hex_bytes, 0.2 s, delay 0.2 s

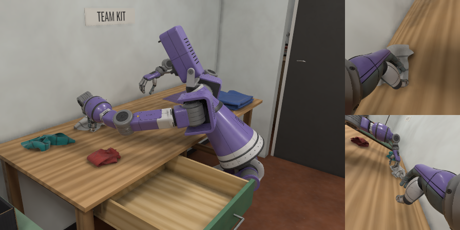R -144 523 1814, -23 97 -13, -84 -26 -47, 31, tips 15 24 124, 21 70 125, 4 70 125, -12 70 122. L -423 666 1561, 0 100 0, 12 0 -99, 26, tips 15 -26 124, 21 -67 125, 4 -68 125, -12 -68 122. Base. Camera 1491, 1 35 94, 100 -3 0

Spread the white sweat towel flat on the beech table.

800800800800800800ABE8008008008008008008008008008008008007FC801812800800800B97800800800800800800800800800800800800800800800
